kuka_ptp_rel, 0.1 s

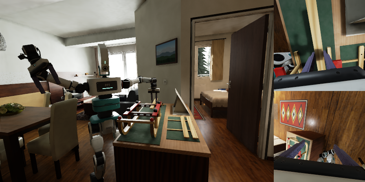R joints -5 115 32 80 -49 101 -129, 407 -434 445, 26 32 -91, -60 -69 -42, 128. L joints 81 123 -80 125 -85 90 -41, 201 520 159, 0 1 -100, 69 72 0, 35. Torso joints 388. Base. Camera 1359 -335 504, -87 47 -14, 48 87 -5

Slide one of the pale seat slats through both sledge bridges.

L: PTP_REL {A1 -0.46, A2 -2.68, A3 0.63, A4 0.56, A5 -0.08, A6 0.06, A7 3.25}
L: GRIP(0.9)
